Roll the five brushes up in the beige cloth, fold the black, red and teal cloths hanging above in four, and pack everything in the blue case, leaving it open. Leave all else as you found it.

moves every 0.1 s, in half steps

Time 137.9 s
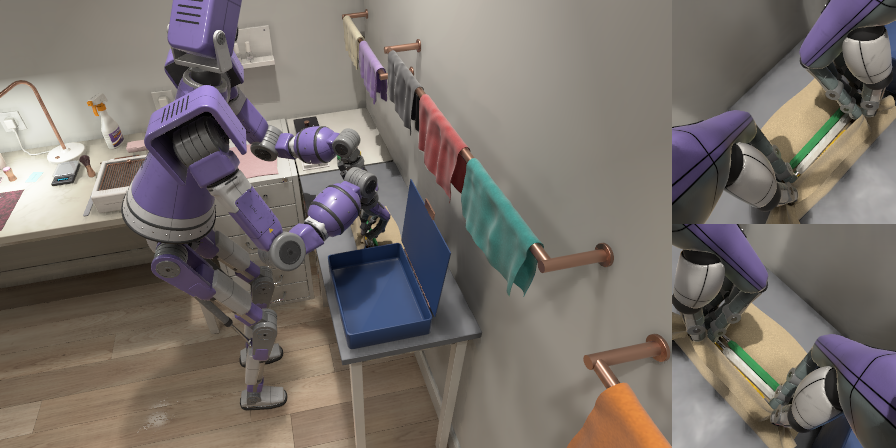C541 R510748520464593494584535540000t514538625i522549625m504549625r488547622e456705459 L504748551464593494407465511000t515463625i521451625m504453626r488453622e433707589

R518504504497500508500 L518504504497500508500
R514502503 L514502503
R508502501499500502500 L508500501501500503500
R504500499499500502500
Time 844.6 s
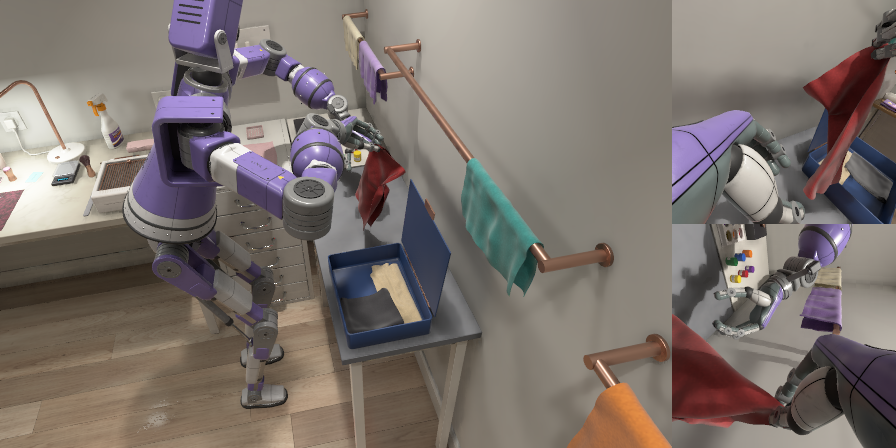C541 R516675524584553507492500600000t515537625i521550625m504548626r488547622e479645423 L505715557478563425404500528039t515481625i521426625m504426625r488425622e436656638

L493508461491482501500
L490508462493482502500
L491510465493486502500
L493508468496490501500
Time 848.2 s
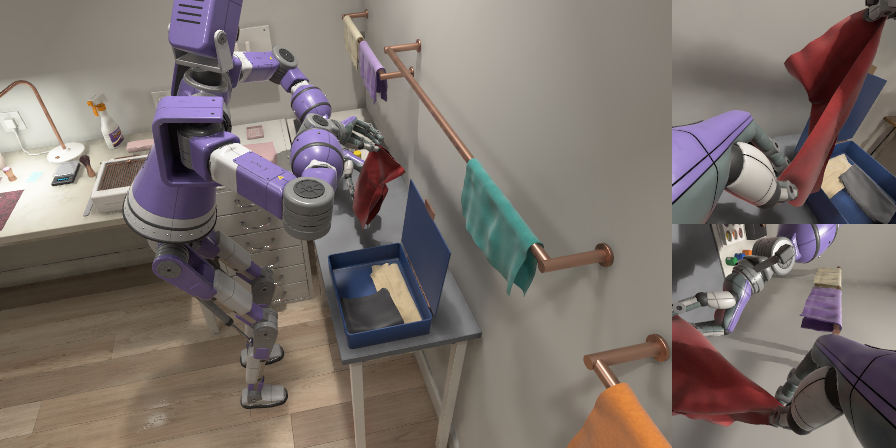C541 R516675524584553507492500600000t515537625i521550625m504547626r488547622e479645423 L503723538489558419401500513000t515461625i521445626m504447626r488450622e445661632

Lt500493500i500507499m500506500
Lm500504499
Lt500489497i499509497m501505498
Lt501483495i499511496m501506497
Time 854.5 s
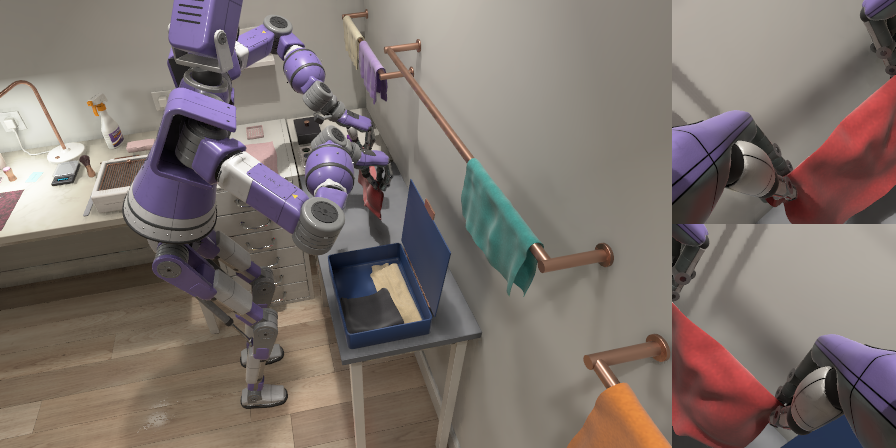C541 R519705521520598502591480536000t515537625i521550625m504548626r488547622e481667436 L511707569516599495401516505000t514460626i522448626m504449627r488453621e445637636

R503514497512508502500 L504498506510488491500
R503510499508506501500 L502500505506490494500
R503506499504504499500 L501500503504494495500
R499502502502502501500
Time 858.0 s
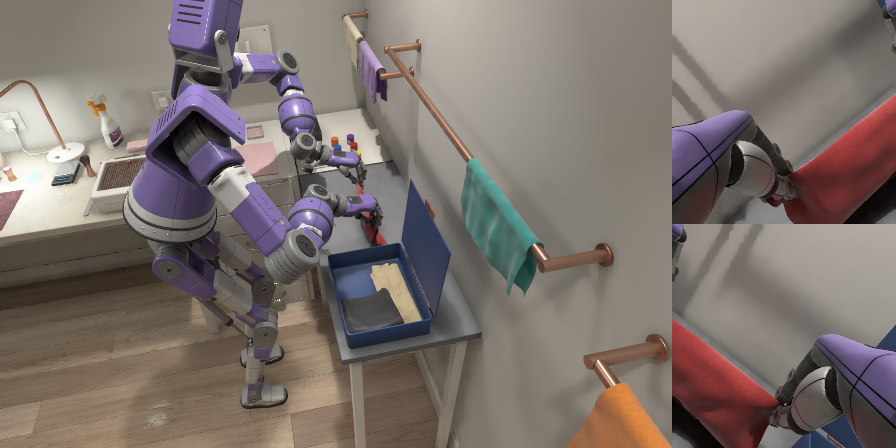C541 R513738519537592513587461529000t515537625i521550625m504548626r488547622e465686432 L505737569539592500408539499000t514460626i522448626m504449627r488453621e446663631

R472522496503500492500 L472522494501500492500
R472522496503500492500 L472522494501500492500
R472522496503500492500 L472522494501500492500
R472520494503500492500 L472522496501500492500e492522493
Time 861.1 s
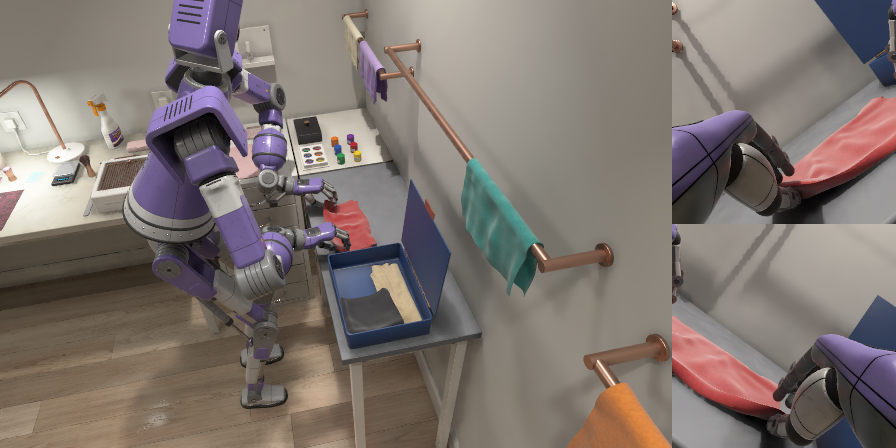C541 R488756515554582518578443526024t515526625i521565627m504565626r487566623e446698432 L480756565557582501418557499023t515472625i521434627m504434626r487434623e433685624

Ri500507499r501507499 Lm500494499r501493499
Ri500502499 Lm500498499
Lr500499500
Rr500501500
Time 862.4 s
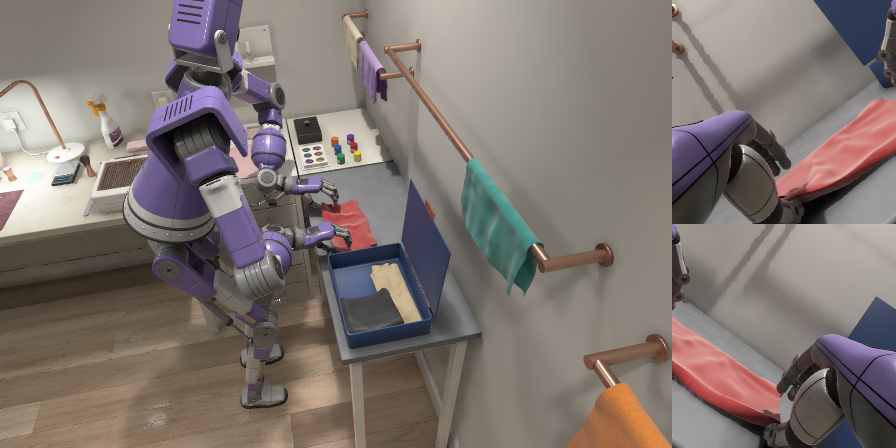C541 R487755515554582518578443526036t515521625i521572626m504572626r488573622e446697431 L479755564557582500418557499036t515479624i521428625m504428625r488427622e433685624

R485484499 L488484498
R484480498499500502500 L484480496501500503500e500490506
R484478496499500504500 L482480496501500504500e497490509
R484478496498500506500 L485478499e489490513
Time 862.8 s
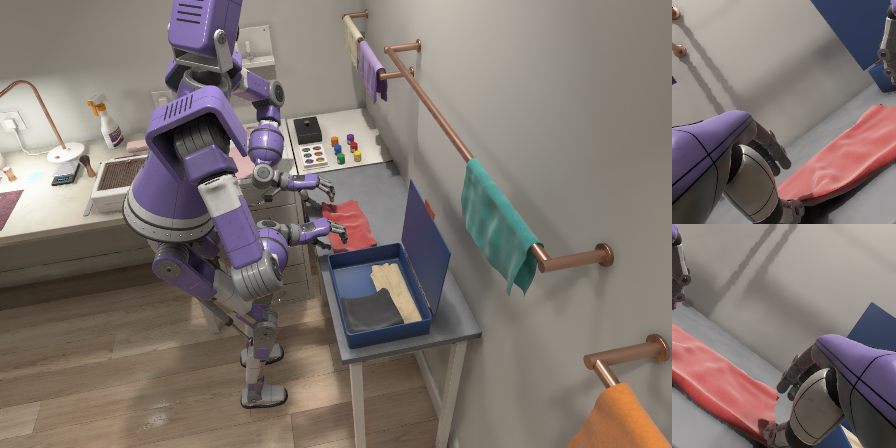C541 R484751514552583517579445527036t515521625i521572626m504572626r488573622e445696430 L476751564555584501416555499036t515479624i521428625m504428625r488427622e432683626

R490478498497496508500 L487478502500504506500e482488519
R497474501494492511500 L490476503500506511500e482478526
R508472503492488516500 L497474508502508518500
R515468505490486522500e538466484 L502472511503512520500
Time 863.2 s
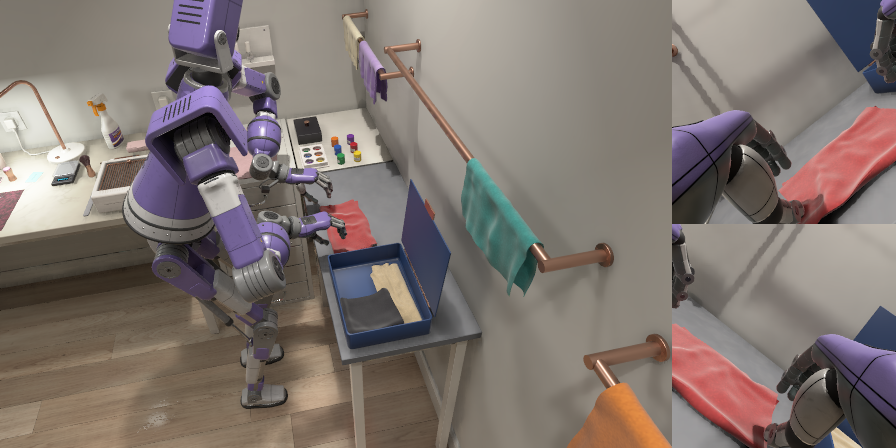C541 R484746515543589517582453534036t515521625i521572626m504572626r488573622e447693426 L474746565547588499412547503036t515479624i521428625m504427625r488427622e429679631

R511476504491488518500e532472488 L503478510502512518500
Re517486495
hold
hold
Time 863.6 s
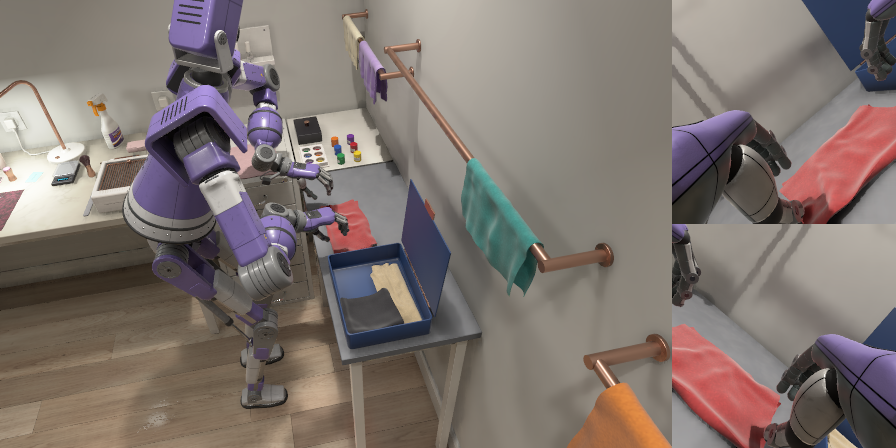C541 R484744515537591515583460538036t515521625i521572626m504572626r488573622e451689425 L474744566542591498410542508036t515479624i521428625m504427625r488427622e429674634

R510488502494494511500 L504490508502506511500
R519476505489486519500 L506478513503512522500
R524468509487480525500 L509470516502516529500
R520472509489480526500 L507472515502518529500
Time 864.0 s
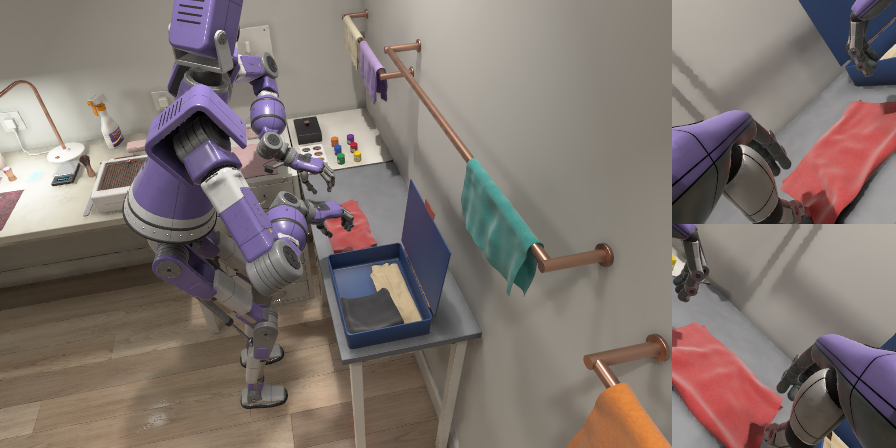C541 R487739516523597512583474549036t515521625i521572626m504572626r488573622e457685424 L475740568527596497405528516036t515479624i521428625m504427625r488427622e428666638

R521474507489478524500 L508474513503518527500
R521480507491476520500 L507476511504520525500
R523488508490472516500 L508482507503524520500e491460514
R522496510493470512500 L509488505503526516500
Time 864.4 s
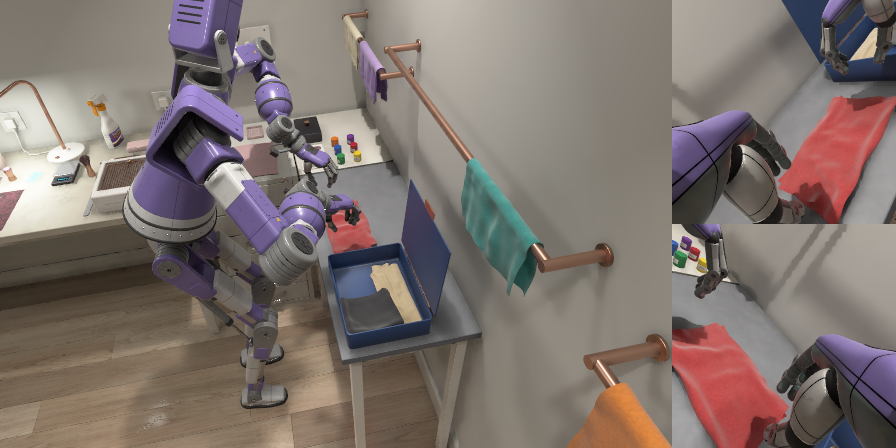C541 R491736518509599508575488565036t515521625i521572626m504572626r488573622e465676424 L475736570511599497406512531036t515479624i521428625m504427625r488427622e426655642

R519500511497468509500 L509494503502528511500
R521502512497468508500e532462505 L508498501503530510500
R522502510495466507500 L509500499502532507500
R523502513495466507500 L509502499502534507500e509486499
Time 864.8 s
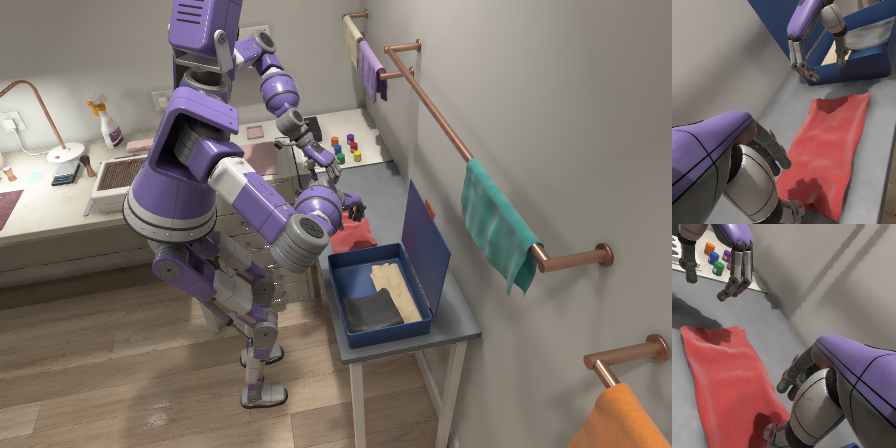C541 R495737520502600506559494581036t515521625i521572626m504572626r488573622e472669425 L477736570505600497414506551036t515479624i521428625m504427625r488427622e428650643

R521504512497466508500 L510502497500534506500e511486500
R521504512497466508500 L508502496500532506500e520482497
R521502512497466508500 L510500497500532506500e531476492
R521502512497466508500 L509502499502534507500e538472488
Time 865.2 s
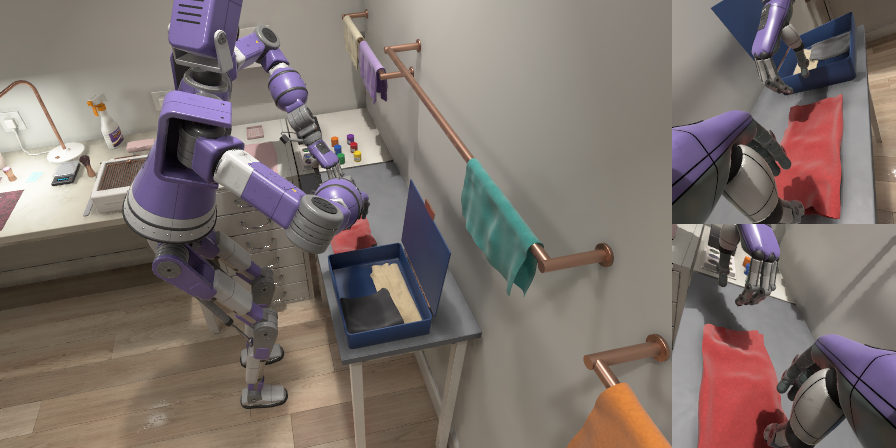C541 R499737522496600504538498593036t515521625i521572626m504572626r488573622e480660430 L479736569499600496428502570036t515479624i521428625m504427625r488427622e431646642

R521502512497468508500 L510502497502532507500e548464485
R520504509495468507500 L510502497502532507500e559456477
R520502509495470507500 L507502498501528504500e561452471
R518500509496476505500 L507500498501524504500e553458472
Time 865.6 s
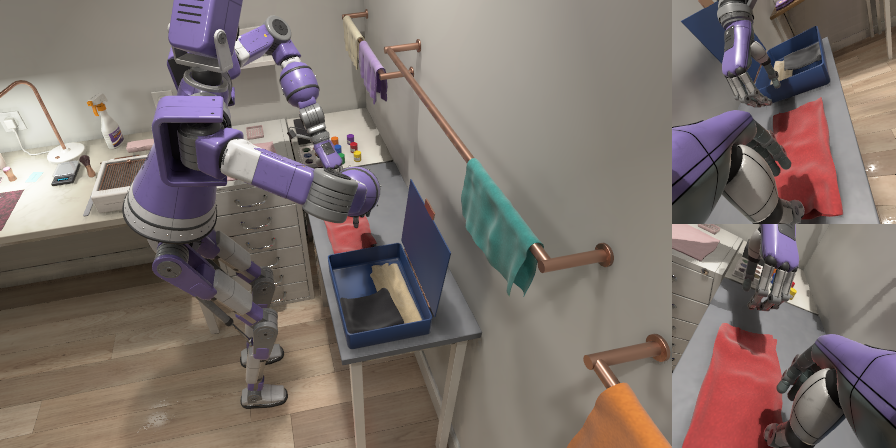C541 R503738524491600500517502599036t515521625i521572626m504572626r488573622e489650439 L480737569495600498445499583036t515479624i521428625m504427625r488427622e442638638

R511502506499482504500 L504502499501518504500e537472479
R505502504499488504500 L504500499501510503500
R501500503499494502500 Le508496495
L500500500500502500500
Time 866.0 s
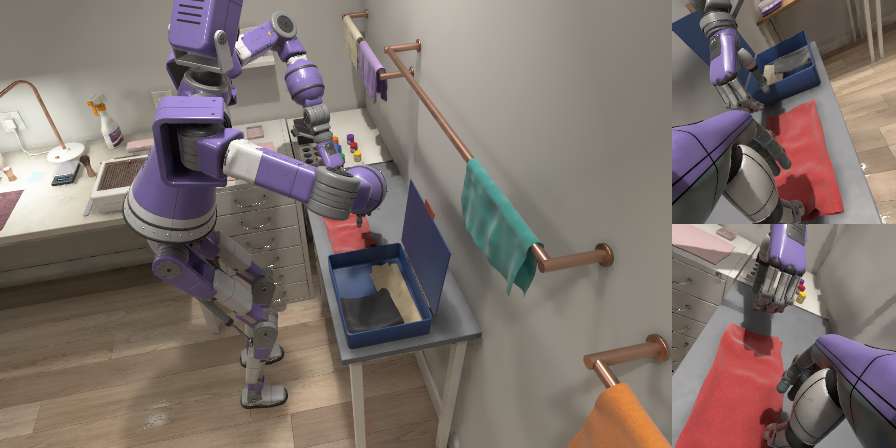C541 R504738525490599498510503600036t515521625i521572626m504572626r488573622e490651442 L481737569493600499450498587036t515479624i521428625m504427625r488427622e447634635

R500500500
hold
hold
R499502502500496500500 L499502496500502500500e497510501
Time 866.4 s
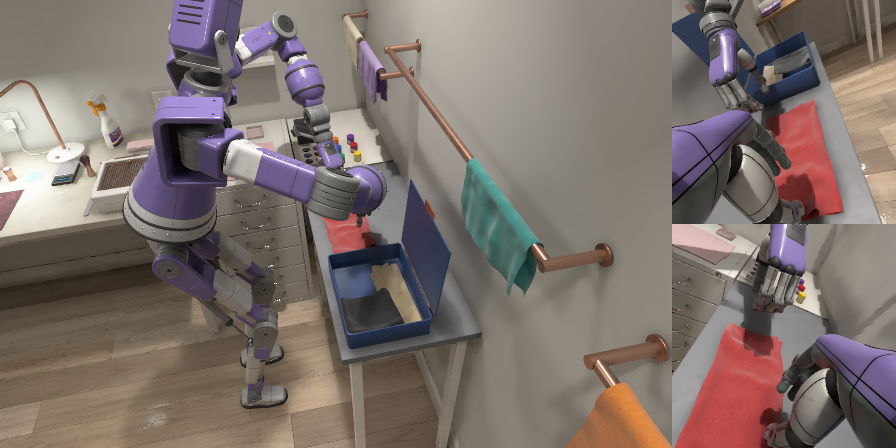C541 R505738525490599498509503600036t515521625i521572626m504572626r488573622e490651442 L481737569494600499451498587036t515479624i521428625m504427625r488427622e448634635

R501504504502492501500 L499504491501506498500e497514501
R501506509502488501500 L500508487501510496500e503516499
R502510513503482499500 L500512481500514494500e508518495
R503512516503478499500 L501514479500516494500e513518492
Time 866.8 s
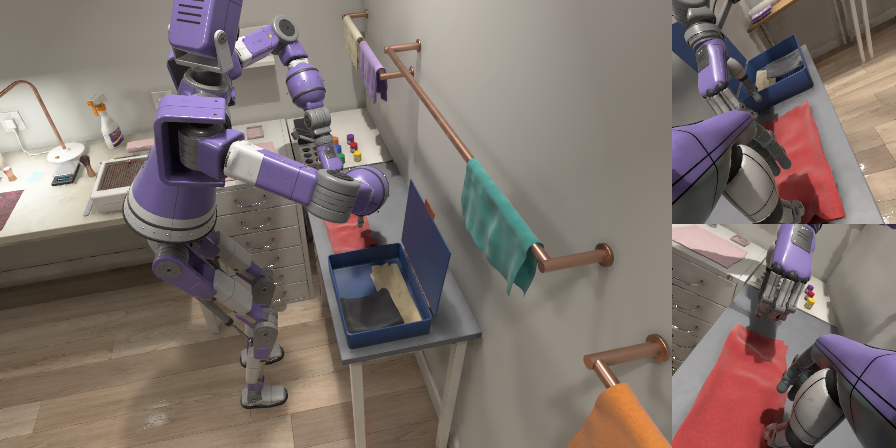C541 R505739526490599498501502600036t515521625i521572626m504572626r488573622e490654443 L481738567496600499456499590036t515479624i521428625m504427625r488427622e448637634

R504510518503476499500 L500514477500518494500e517518487
R504512518503476499500 L500514477500518494500
R507510517503478499500 L500512477501516492500
R503516516502480501500 L501516475500516494500
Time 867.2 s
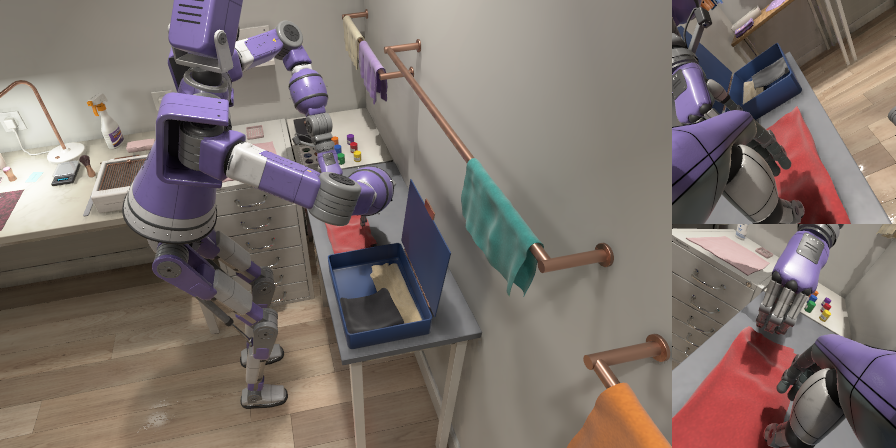C541 R506742530491600499483500599036t515521625i521572626m504572626r488573622e490659448 L481742561501600500469500595036t515479624i521428625m504427625r488427622e452641632

R504514518503482499500 L501516473502514494500e510528491
R501514522501488498500 L504516472501510496500e502538494
R496516522500494500500 L504518472e491548501
R495516526500498500500 L506516470e496546494
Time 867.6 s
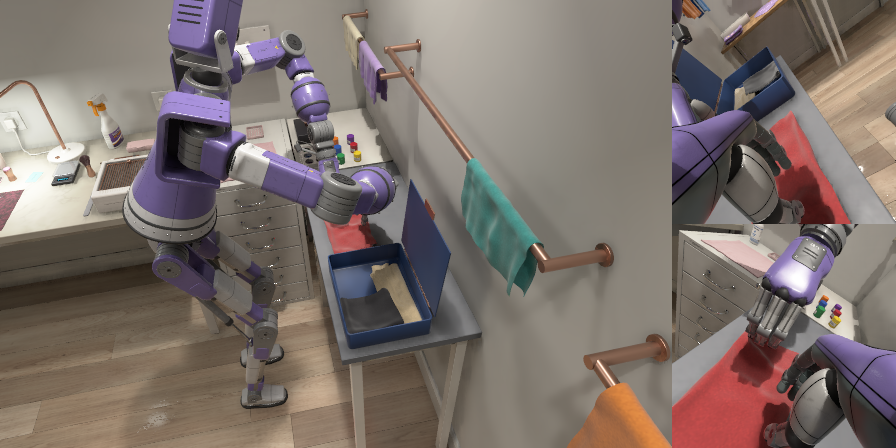C541 R506745535491600499475499597036t515521625i521572626m504572626r488573622e491663453 L482745555503600501475500597036t515479624i521428625m504427625r488427622e453648630

R495516526 L505516468
R498516525 L505518468
R495518526 L505518468
R495518526 L505518468
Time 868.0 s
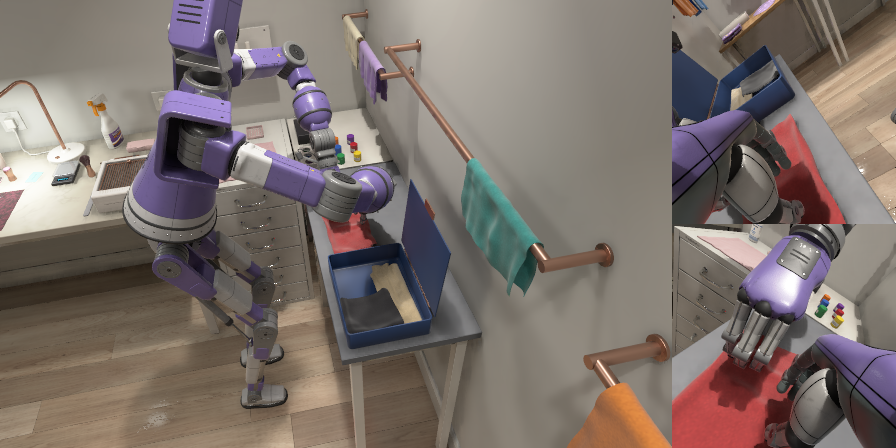C541 R505749540491600499475499597036t515521625i521572626m504572626r488573622e491666459 L483749549503600501475500597036t515479624i521428625m504427625r488427622e454655627

R495518526 L505516468
R496518524e501508526 L505518470
R496518522 L505518474
R496516516 L505518481
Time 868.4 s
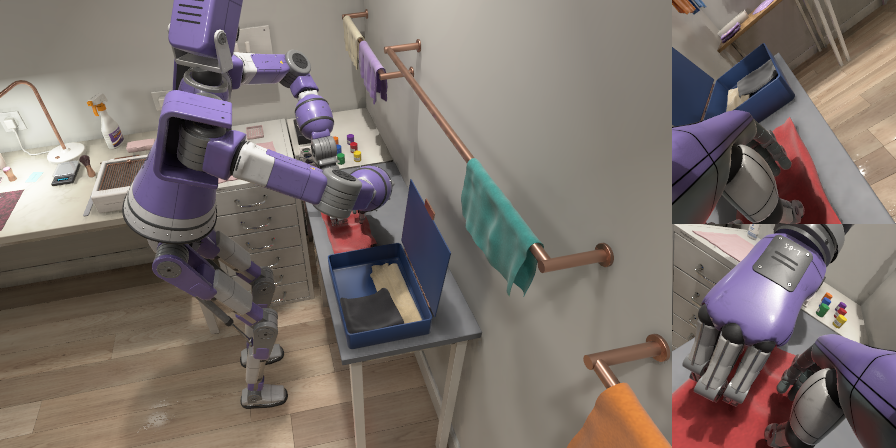C541 R504752545491600499475499597036t515521625i521572626m504572626r488573622e491668464 L484752543503600501475500597036t515479624i521428625m504427625r488427622e456661623

R497518508 L502518488
R499518504 L501518492
R501520504 L499518496
R499520504 L501518498
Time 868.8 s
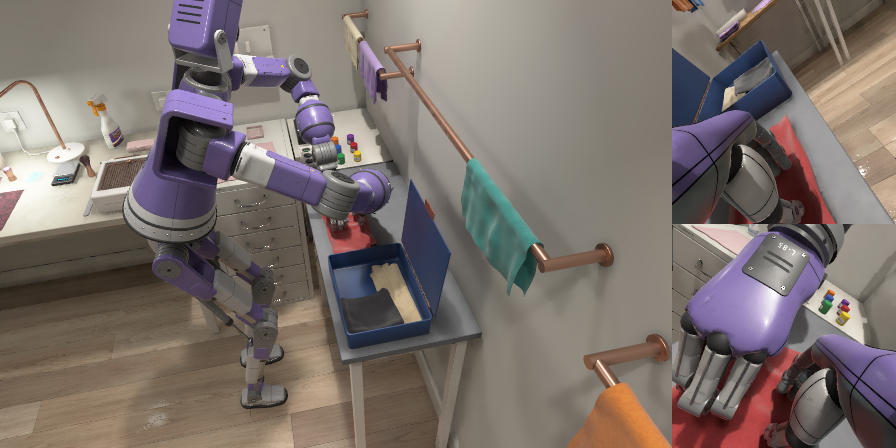C541 R504756546491600499475499597036t515521625i521572626m504572626r488573622e490671466 L484756541503600501475500597036t515479624i521428625m504427625r488427622e457664621

R499518502 L501518498
R499514502 L501516498
R499512502 L500514500
R502510501 L499510502
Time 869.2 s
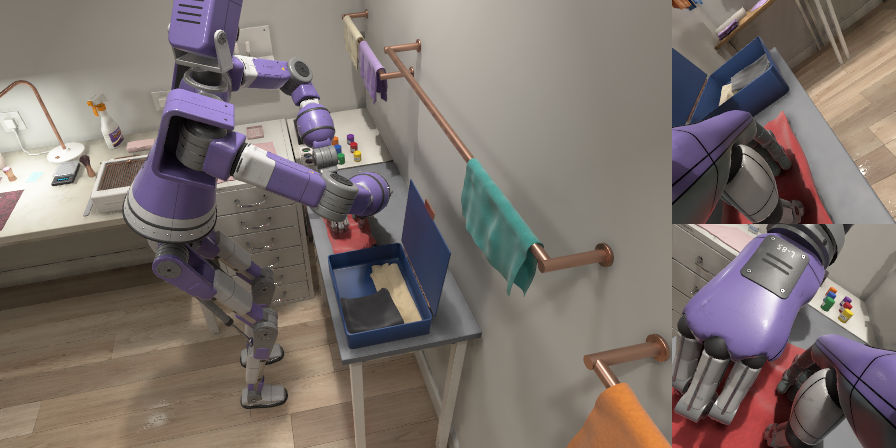C541 R504759546491600499475499597036t515521625i521572626m504572626r488573622e489673468 L484759541503600501475500597036t515479624i521428625m504427625r488427622e457666620

R500510500 L500508500
L500506500
R501506498
hold
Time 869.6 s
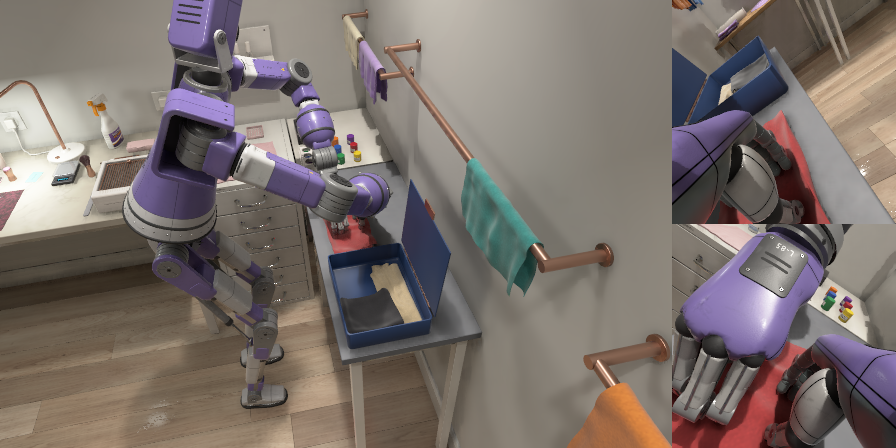C541 R504760546491600499475499597036t515521625i521572626m504571625r488573622e488674468 L484760541503600500475501597036t515479624i521428625m504428625r488427622e457666619

hold
Rt500503500i500496500m500498501r500497500 Lt500498500i500502500m500502500r500503500
Rt500506500i500493500m500496501r500495500 Lt500496500i500504500m500504500r500505500
Ri500493500m500495500r500495500 Li500504500m500504500r500505500
Rt500505500i500493500m500495500r500495500 Lt500496500i500505500m500504500r500505500
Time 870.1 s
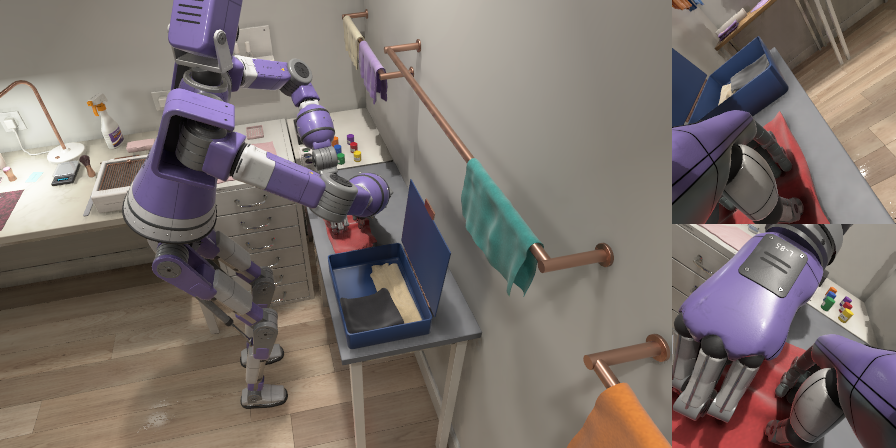C541 R504760546491600499475499597026t515526625i521566626m504568625r488568622e488674468 L484760541503600500475501597030t515476624i521431625m504431625r488432622e457666619

Rt500505500i500493500m500495500r500495500 Lt500497500i500504500m500504500r500505500
Rt500505500i500493500m500496501r500495500 Lt500497500i500505500m500504500r500505500
Rt499505500i500493500m500496501r500495500 Lt500497500i500505500m500504500r500505500
Rt499505499i500493499m500496500r500495500 Lt500496500i500505500m500505500r500505500
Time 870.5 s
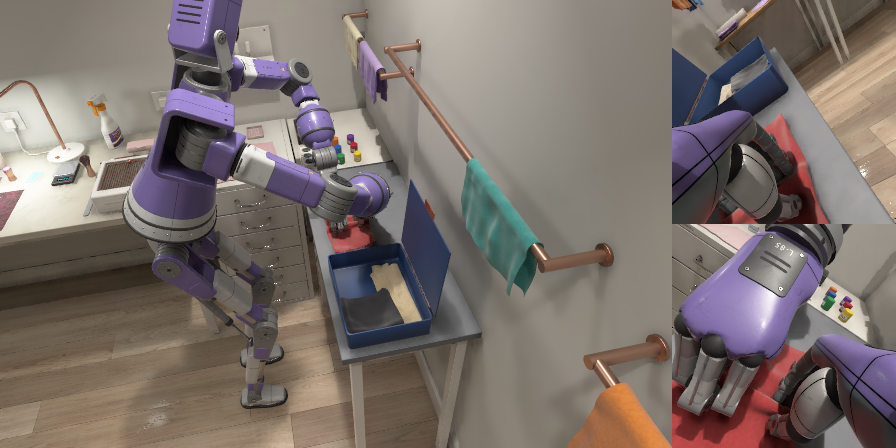C541 R504760546491600499475499597014t515531625i521558626m504561625r488562622e488674468 L484760541503600500475501597022t515473624i521436625m504436625r488438622e457666619

Rt500505500i500492499m500495500r500495500 Li500505500m500505500r500505500
Rt500505500i500493499m500496500r500495500 Lt500496500i500505500m500505500r500505500
Rt500505500i500493499m500496501r500495500 Lt500496500i500505500m500505500r500505500
Rt500502499m500496500r500495500 Lt500496500i500505500m500505500r500505500
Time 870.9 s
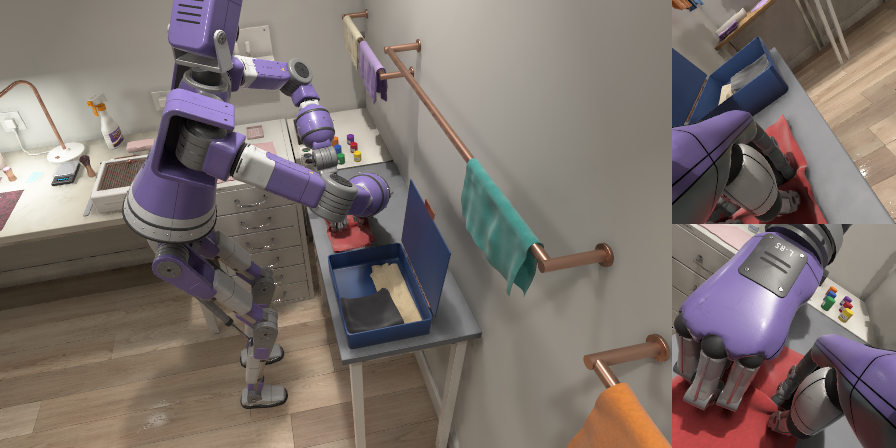C541 R504759546491600499475499597007t515533625i521554627m504557625r488556622e489674468 L484760541503600500475501597012t515469624i521442625m504441625r488444622e457666619

Ri499496499m500495500r500495500 Lt500496500i500505500m500505500r500506500
Rm500495500r500495500 Lt500496500i500505500m500505500r500506500
Rm500495500r500494500 Lt500495500i500505500m500505500r500506499
Ri500498499m500495500 L499506502t500494500i501506499m500505500
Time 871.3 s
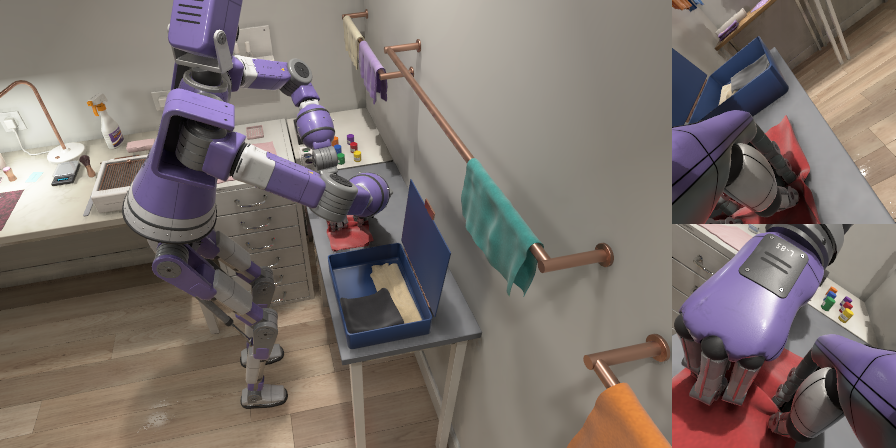C541 R504759546491600499475499597005t515532625i521553626m504551625r487549622e489674468 L484760541503600500475501597003t514466625i521448626m504448626r487450622e457666619

Rt500505499i500494498m500500499 Lt501493500m500506500
Rt501510498i500492497m500499499 Lt501494499i500504499m500502499
Rt501513497i499493497 Lt501488497i499507498m500504498
Lt502485495i499508497m500505497
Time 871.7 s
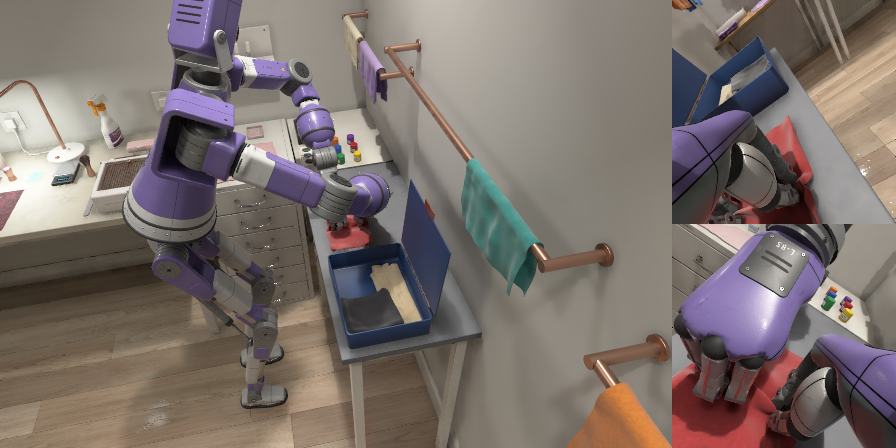C541 R504760546491600499475499597001t515533625i521549625m504550625r488547622e488674468 L484759541503600500475501597001t514465626i522450626m504449626r487452622e457666619

Ri499493498m500498500 L499506504500500500500
hold
Rm500498499
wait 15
R501504498
R501502498 L499504502
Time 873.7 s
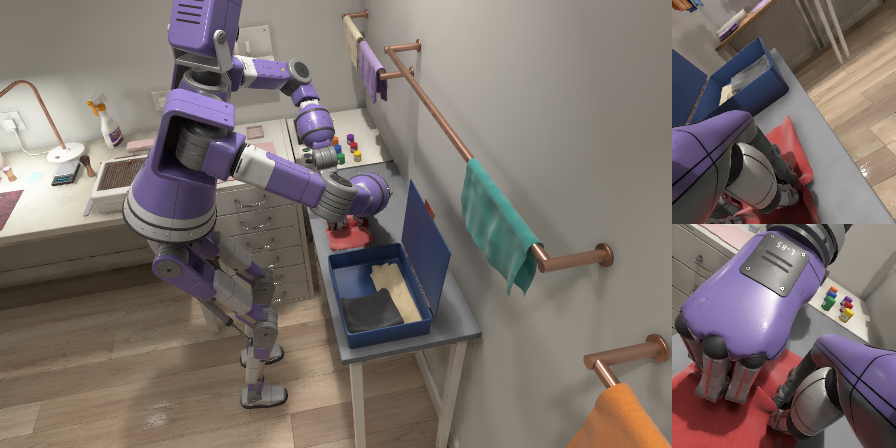C541 R504760546491600499475499597001t515534625i521551626m504549625r488547622e489674468 L484759541504600500475501597000t514465625i522451625m503450626r487452622e457666619

R501500498 L499500502
R501496498 L499496502
R501490498 L499492502
R501488498 L499488502
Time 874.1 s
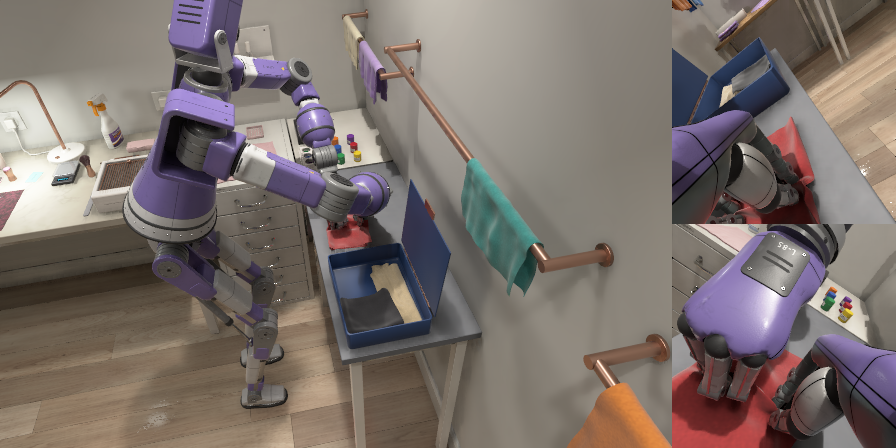C541 R504758546491600499475499597001t515535625i521550626m504550625r488547622e489673468 L484758541504600500475501597000t514465625i522451625m503450626r487452622e457666620

R500486500 L499488502
R500486500 L500488500
R500484500 L498486499
R500484500e508484496 L498484499
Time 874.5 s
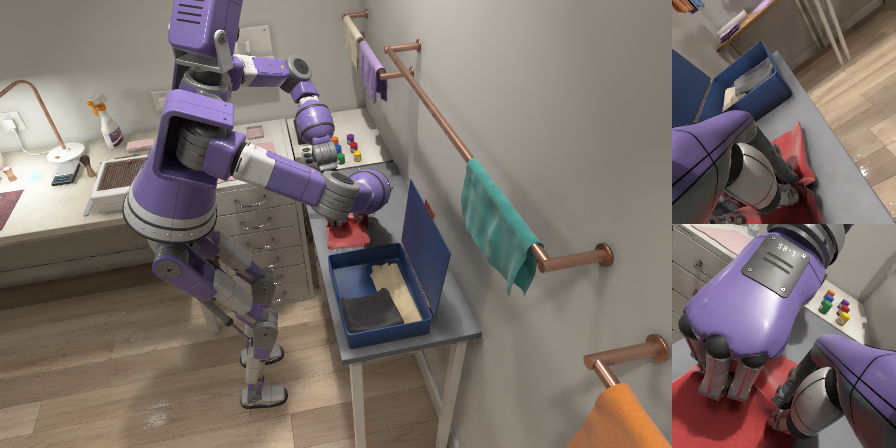C541 R504756546491600499475499597001t515535625i521550626m504550625r488547622e490671466 L484756541504600500475501597000t514465625i522451625m503450626r487452622e457664621

R501482498 L498482499
R500478500 L500478500500502500500
R501476498 L500474500
R500472500500502500500 L498472499
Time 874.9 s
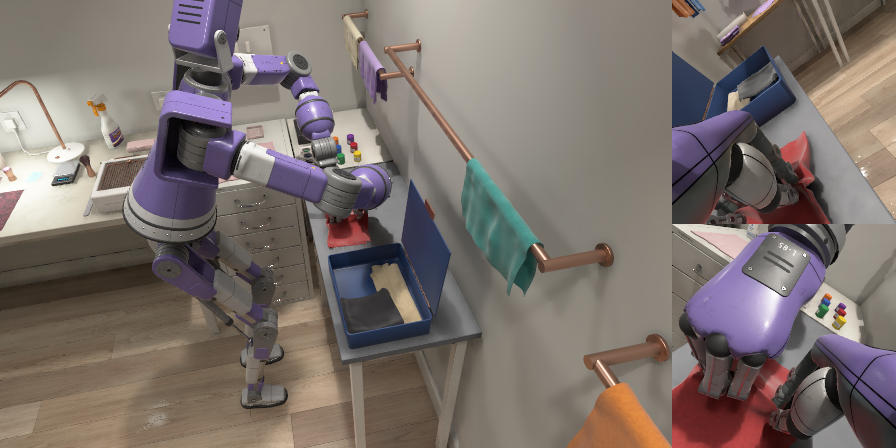C541 R504751546491600499476499597000t515535625i521550626m504550625r488547622e491668465 L484750541504600500476501597000t514465625i522451625m503450626r487452622e457662622

R498470499 L498470499
R498470499500502500500 L498470499500502500500
R501470498 L497470501
R501470498 L497470501
